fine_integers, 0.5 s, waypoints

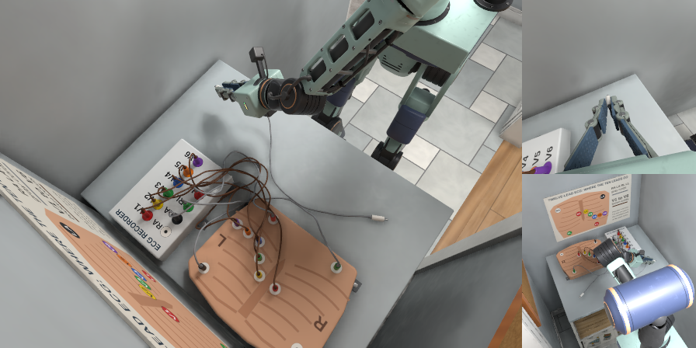R 456 -255 99, -3 -80 -60, -99 11 -10, 11. Base. Camera 800 171 828, -28 -28 -92, -61 79 -5
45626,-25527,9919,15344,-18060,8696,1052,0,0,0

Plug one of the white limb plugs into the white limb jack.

45728,-25543,4048,16248,-16668,8440,0,11,5,0
